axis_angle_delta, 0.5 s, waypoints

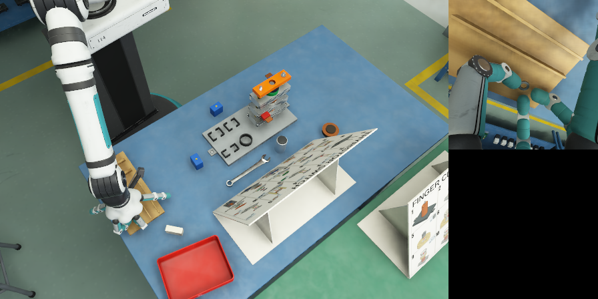R 600 -302 14, 0 0 -100, 87 -50 0, 20, tips 0 -18 132, 112 -37 129, 11 15 132, -10 14 132, -112 -36 130. Base. Camera 1035 -326 1025, -36 33 -87, 67 74 0

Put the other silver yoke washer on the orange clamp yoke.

position: 0.1 -0.1 -0.8; rotation: -0.49 -0.87 0.04 0.2; gripper: 1.4; thumb: 0.0 0.5 0.0; index: 0.0 0.0 0.0; middle: -0.3 -0.4 0.0; ring: 0.3 -0.4 0.0; little: -0.2 0.0 -0.1
base: 0.0 0.0 0.0
